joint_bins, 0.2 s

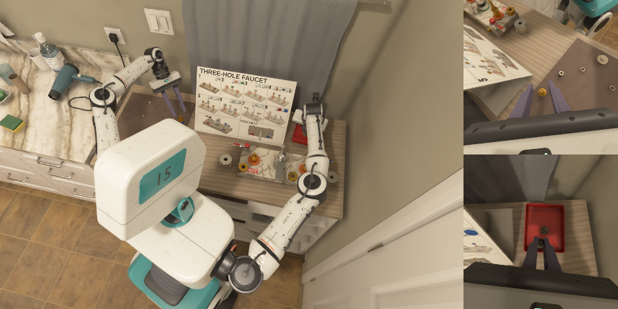R joints 97 11 -105 41 96 -65 22, 727 -135 81, 39 6 -92, 16 -99 0, 14. L joints 107 54 -119 54 -45 98 65, 487 392 96, -20 -48 -85, -92 38 0, 40. Torso joints 293. Base. Camera -54 -275 1115, 41 29 -86, 56 -83 -1

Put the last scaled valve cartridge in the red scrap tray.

124 129 128 130 125 132 129 0 121 127 128 124 128 124 123 79 128 128 128 128
